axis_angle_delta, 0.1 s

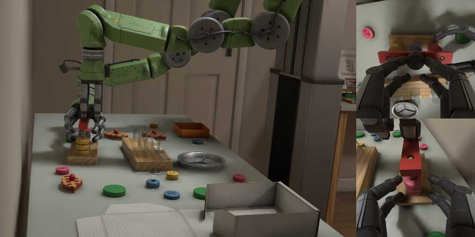R 597 -32 49, 16 83 -53, 98 -19 0, 47, tips 18 -32 147, 18 32 147, -18 32 147, -18 -32 147. L 587 39 131, 0 0 -100, -20 -98 0, 27, tips 18 21 147, 18 -22 147, -18 -16 146, -18 17 146. Base. Camera 778 1387 418, -31 -93 -21, -95 30 7

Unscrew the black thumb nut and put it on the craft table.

right position: -0.4 0.1 -0.9; rotation: -0.77 0.37 0.52 0.5; gripper: 4.8; index: 0.0 0.1 0.0; middle: 0.0 0.0 0.0; ring: 0.0 -0.3 0.1
left position: 0.1 -0.3 -0.1; rotation: 0.01 0.01 1.00 9.7; gripper: 2.9; thumb: 0.0 0.2 0.0; index: 0.0 -0.1 0.0; middle: 0.0 0.2 -0.1; ring: 0.0 -0.2 -0.1
base: 0.0 0.0 0.0
